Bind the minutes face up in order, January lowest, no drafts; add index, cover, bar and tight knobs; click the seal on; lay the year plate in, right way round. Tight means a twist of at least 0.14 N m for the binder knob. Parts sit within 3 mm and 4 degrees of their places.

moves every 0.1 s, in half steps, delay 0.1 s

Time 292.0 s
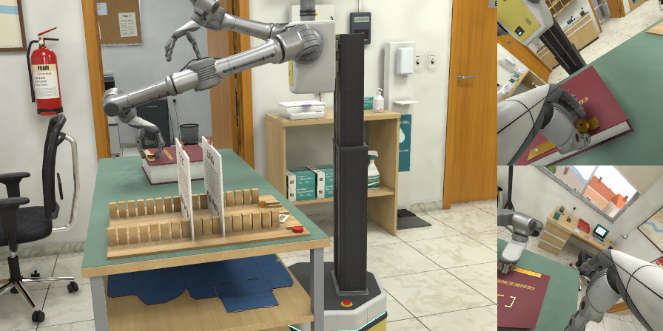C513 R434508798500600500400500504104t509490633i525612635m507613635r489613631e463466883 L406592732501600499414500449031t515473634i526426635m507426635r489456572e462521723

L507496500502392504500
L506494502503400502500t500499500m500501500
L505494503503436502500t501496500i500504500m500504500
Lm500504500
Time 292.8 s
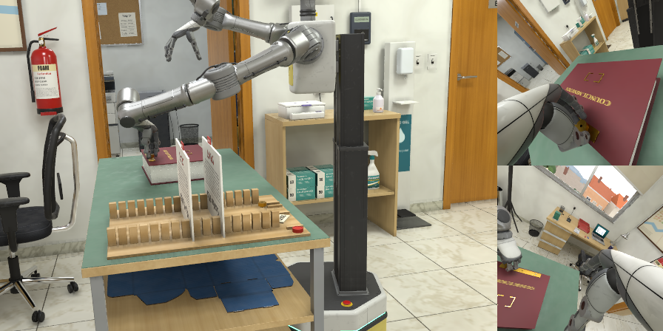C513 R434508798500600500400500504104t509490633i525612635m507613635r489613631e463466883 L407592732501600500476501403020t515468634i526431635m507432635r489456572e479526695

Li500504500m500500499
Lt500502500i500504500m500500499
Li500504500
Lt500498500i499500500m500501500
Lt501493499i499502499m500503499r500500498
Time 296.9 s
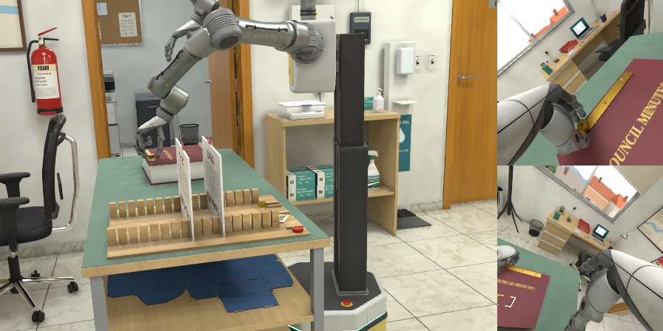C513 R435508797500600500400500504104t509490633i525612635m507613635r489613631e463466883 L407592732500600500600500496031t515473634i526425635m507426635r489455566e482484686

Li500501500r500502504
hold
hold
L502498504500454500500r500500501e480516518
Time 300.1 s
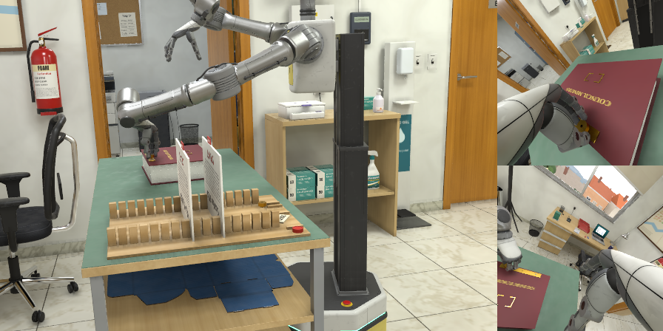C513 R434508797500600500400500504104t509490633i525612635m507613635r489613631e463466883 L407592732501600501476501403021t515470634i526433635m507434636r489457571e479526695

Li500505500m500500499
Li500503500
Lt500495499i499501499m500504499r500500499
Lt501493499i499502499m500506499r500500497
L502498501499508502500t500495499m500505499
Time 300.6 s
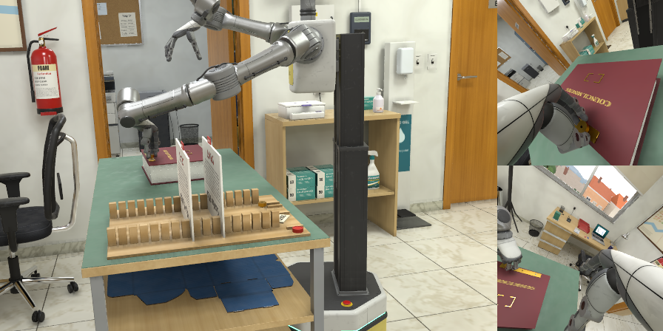C513 R435508797500600500400500504104t509490633i525612635m507613635r489613631e463466883 L407591732501600501476501403020t515471634i526436636m507434635r489457571e479526695

L502498501499546502500t500495499i499503499r500500497
L503500499500586500500t500494499i499504499m499505498r500500497
L502498501498604499500t500493498i499505498m499506497r500500497
L502498504497610501500t500493498m500507497r500499497
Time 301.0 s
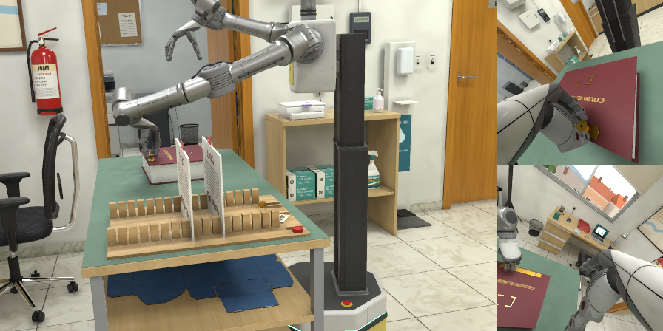C513 R435508797500600500400500504104t509490633i525612635m507613635r489613631e463466883 L407592732500600501446501416018t515468634i526435636m507434636r489456567e471524705

L503496502497610501500t500492498i499506498r500499497
L504494501496610499500t500492498i499507498m500506498r500499497
L504494501496610499500t500493498r500499497
L504494501497612501500t499493498
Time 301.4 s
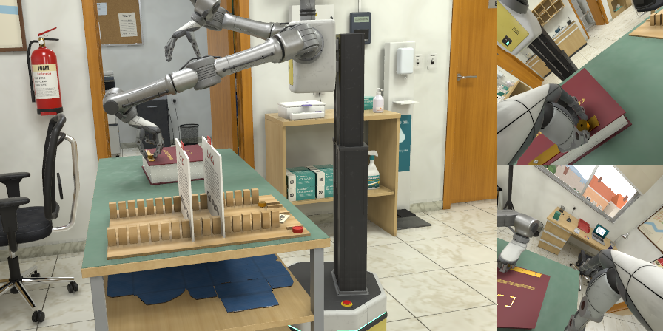C513 R435508797500600500400500504104t509490633i525612635m507613635r489613631e462466883 L407592732500600501402500482016t516467633i526435635m507435635r489455563e461519725

L502494501497612501500t499492498r500499498
L502494501497610501500t499492498r500499498
L502494501498608499500t499492498r500499499
L501494503498610499500t499491498i498505498
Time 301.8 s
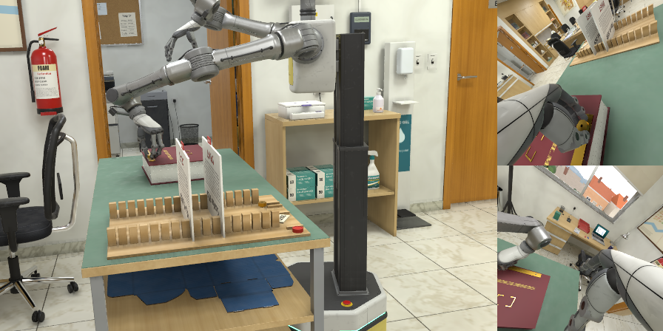C513 R435508797500600500400500504104t509490633i525612635m507613635r489613631e463466883 L407592732500600500420499560016t516468634i526436635m506436635r489454561e460511721

L501494503500610500500t499491498
L502496504500608500500t499491498i499505498
L502494504499608502500t499491498
L502494504500608500500t499491498
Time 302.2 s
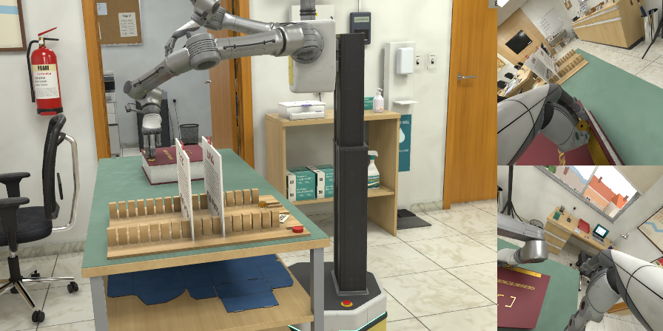C513 R435508797500600500400500504104t509490633i525612635m507613635r489613631e463466883 L406592731500600500490500600016t516468634i525436635m506436635r489454560e463500711

L502496504500608500500t499491498
L504496505502608501500t499491498
L504494505502608501500t499491498
L505496503502608501500t498492498
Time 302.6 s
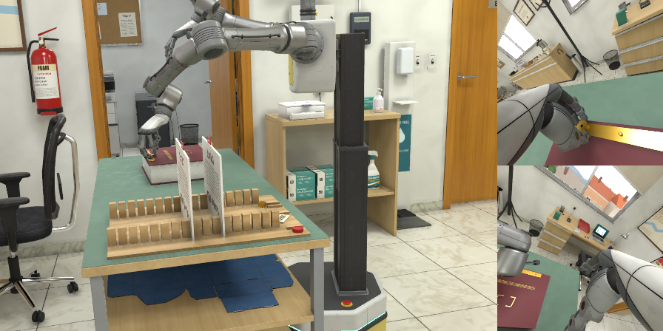C513 R435508797500600500400500504104t509490633i525612635m507613635r489613631e463466883 L406592732500600500566500575016t516468634i526436635m506436635r489454560e471491698

L505496503502608501500t498492498
L507496504503600499500t499494498i499504499m500505498e531476468
L505496503503562499500t500498500i500502500m500502500e512484489
L503496502502520501500t500501500i500501500m500501500
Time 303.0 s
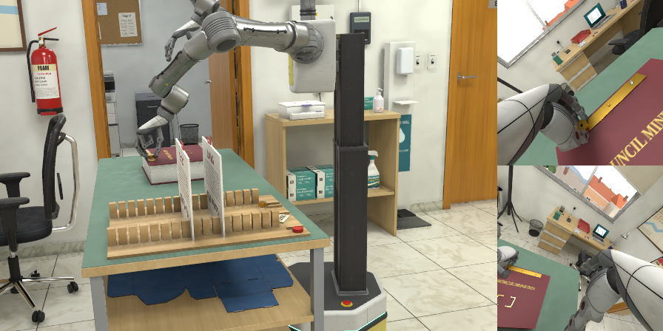C513 R434508797500600500400500504104t509490633i525612635m507613635r489613631e463466883 L407592732500600499600500504016t516467634i526435635m506435635r489454560e481485687

L505496503502502501500t500501500i500500499m500500499
Lt500501500i500499499m500499499
Lt500502500
Lt499504500i500497500m500498499
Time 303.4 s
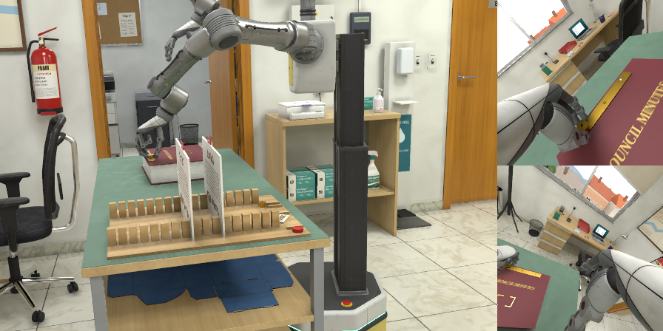C513 R434508797500600500400500504104t509490633i525612635m507613635r489613631e463466883 L407592732499600499600501494019t515468634i527434635m506432636r489454560e482484686

Lt499505500i499493500m500493499r500501503
Li499492500m500492499r500501506
Lt500501500i499495500m501494500r500501506
Lm501499501r500501506
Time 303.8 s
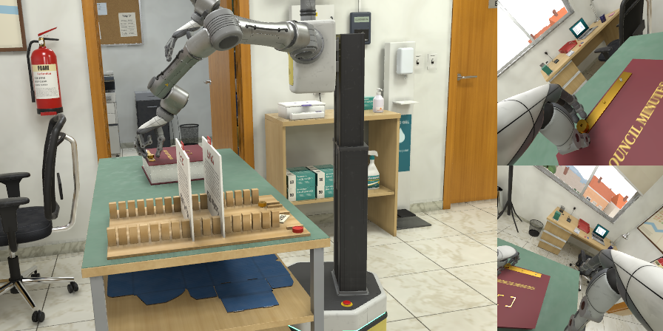C513 R435508797500600500400500504104t509490633i525612635m507613635r489613631e463466883 L407592732500600500600500495030t515473634i526427635m506426635r489455563e482484686

L502498501m500501501r500501505
Lr500501504
Lm500501500r500501502
hold
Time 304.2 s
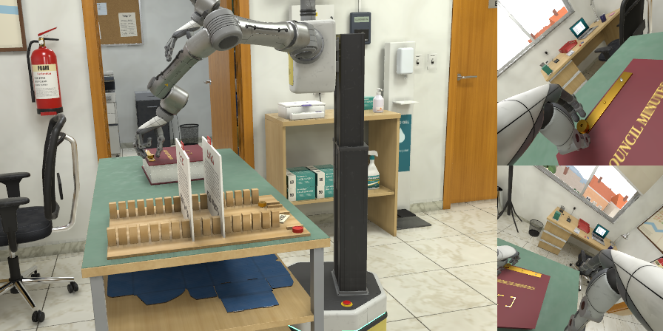C513 R434508797500600500400500504104t509490633i525612635m507613635r489613631e463466883 L407592732500600500600500495032t515473634i526425635m507425636r489456570e482485686

L503498502500492500500
L503498502500454500500
L502498501500414500500
L499496502500394500500e454526551
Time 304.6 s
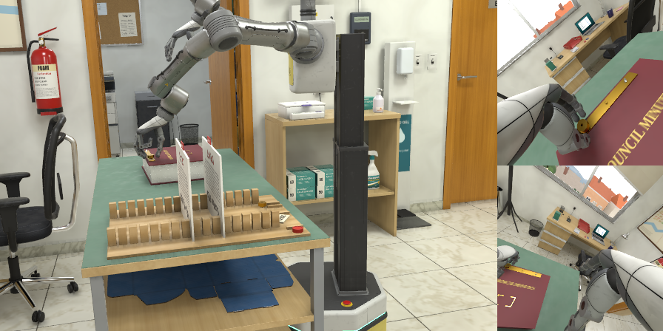C513 R435508797500600500400500504104t509490633i525612635m507613635r489613631e463466883 L407592732500600501600500509031t515473634i526425635m507426635r489457571e481486686

L499498504497390501500
L499496504496390499500
L503496502498390499500
L504498501498390499500
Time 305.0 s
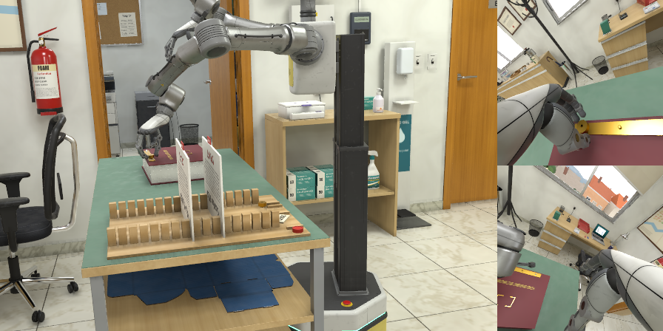C513 R434508798500600500400500504104t509490633i525612635m507613635r489613631e463467883 L406591732500600501562500578031t515473634i526425635m507426635r489457571e471492698

L503498499497390498500
L503498502497392498500
L503500502498390499500
L503500502500390500500
